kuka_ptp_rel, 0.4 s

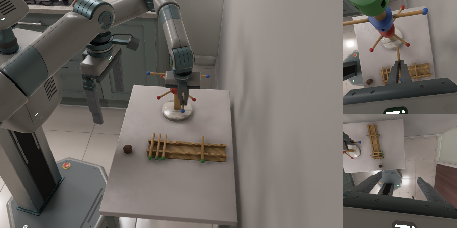R joints 133 32 -94 96 -51 105 -112, 498 -156 483, 0 0 -100, 0 -100 0, 128. L joints 116 30 -117 99 -75 87 -16, 610 221 195, -3 24 -97, 98 21 2, 8. Torso joints 602. Base. Camera 861 -749 1082, -22 69 -69, 95 30 0

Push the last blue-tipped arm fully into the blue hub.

R: PTP_REL {A1 -0.01, A2 -0.04, A3 0.00, A4 -0.25, A5 -0.01, A6 0.13, A7 -0.16}
L: PTP_REL {A1 2.99, A2 5.00, A3 -0.25, A4 5.27, A5 0.59, A6 1.58, A7 -0.08}
L: GRIP(0.2)
SET_torso({t1 -1.1})
